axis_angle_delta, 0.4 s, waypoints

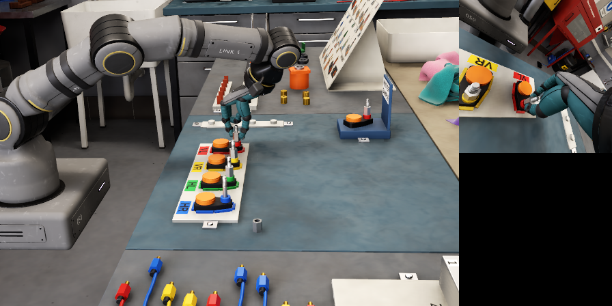R 476 135 46, 0 0 -100, -85 53 0, 5, tips 13 26 104, 13 51 106, 5 37 62. Base. Camera 574 -1055 469, -9 93 -37, 100 8 -4

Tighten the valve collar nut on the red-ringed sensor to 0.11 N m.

position: 0.0 0.0 0.0; gripper: 0.0; thumb: 0.1 1.2 -0.4; index: 0.2 -1.4 -0.5; middle: 0.0 0.0 -0.2
base: 0.0 0.0 0.0
